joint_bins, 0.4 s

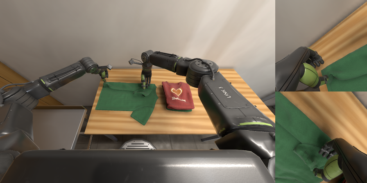R joints 81 8 -101 51 97 -81 42, 509 -44 61, -71 0 -70, 70 1 -71, 42, tips 15 18 124, 21 76 125, 4 75 125, -13 75 122, -28 77 109. L joints 66 47 -75 91 49 -63 49, 575 243 82, -7 0 -100, -100 -1 7, 34, tips 15 -22 124, 21 -71 125, 4 -71 125, -12 -72 122, -27 -73 109. Torso joints 462. Base. Head 0 55. Camera 97 2 600, 57 0 -82, 0 -100 0

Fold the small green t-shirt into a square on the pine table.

130 131 128 134 127 129 132 112 128 128 128 128 127 128 128 128 128 128 128 128 128 128 128 128 128 128 128 128 128 128 91 128 128 128 128 128 128 128 128 128 128 128 128 128 128 128 128 128 128 128 128 128
